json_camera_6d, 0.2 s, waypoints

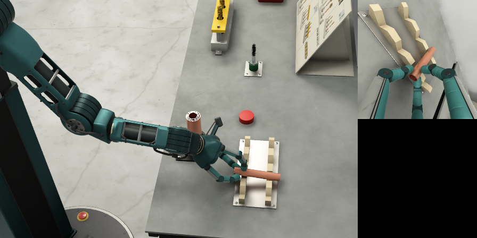R 168 145 1620, 79 50 35, 17 37 -91, 19, tips 0 -19 152, 16 9 151, -15 9 152. Base. Camera 1308, -8 -70 -71
{"arm": {"position": [0.168, 0.145, 1.620], "rotation": [0.589, -0.780, -0.209, 0.169, 0.372, -0.913], "gripper": 0.019, "thumb": [0.000, -0.019, 0.152], "index": [0.016, 0.009, 0.151], "middle": [-0.015, 0.009, 0.152]}, "base": [0.000, 0.000, 0.000]}

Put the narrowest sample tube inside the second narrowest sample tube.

{"arm": {"position": [0.171, 0.134, 1.608], "rotation": [0.592, -0.779, -0.208, 0.170, 0.373, -0.912], "gripper": 0.003, "thumb": [0.000, -0.005, 0.146], "index": [0.006, 0.002, 0.146], "middle": [0.000, 0.000, 0.144]}, "base": [0.000, 0.000, 0.000]}
